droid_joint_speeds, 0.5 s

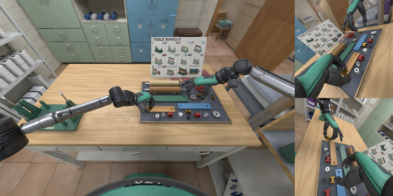R joints 53 65 -56 95 102 -61 -37, 478 -245 158, -11 9 -99, 53 85 2, 38, tips 20 20 125, 21 73 125, 4 73 125, -15 134 108, -39 124 85. L joints 50 41 -72 109 43 -44 36, 446 -10 100, -2 -25 -97, -79 59 -13, 22, tips 21 -29 125, 22 -68 125, 4 -66 124, -16 -134 108, -39 -123 85. Torso joints 326. Base. Head 0 46. Camera 102 0 579, 66 0 -75, 0 -100 0

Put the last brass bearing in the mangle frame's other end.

[0.12, -0.44, -0.11, -0.70, 0.16, -0.49, -0.87, 0.61, 0.000, 0.000, 0.000, 0.000, 0.000, 0.000, 0.000, 0.000, 0.000, 0.000, 0.000, 0.000, 0.000, 0.000, 0.000, 0.00, 0.00, 0.00, 0.00, 0.00, 0.00, 0.00, 0.92, 0.000, 0.000, 0.000, 0.000, 0.000, 0.000, 0.000, 0.000, 0.000, 0.000, 0.000, 0.000, 0.000, 0.000, 0.000, 0.002, 0.000, 0.000, 0.000, 0.00, 0.00]
